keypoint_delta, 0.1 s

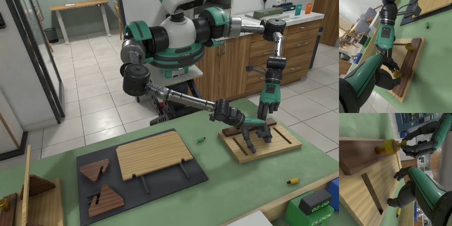R 301 630 688, 37 81 -45, 82 -6 57, 67, tips 13 7 124, 23 88 125, 7 89 125, -10 41 65, -21 39 59. L 352 590 827, 1 100 0, 43 0 91, 19, tips 15 -31 124, 24 -65 125, 6 -64 125, -10 -41 57, -22 -41 52. Base. Camera 665, -4 55 83, 100 8 0

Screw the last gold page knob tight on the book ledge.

R500505499494501498502502503t502500501i501500500m500500500r500500500l500500500 L500500500501501481499501519t501484495i499507498m500507497r500500500l500500500 B500500500
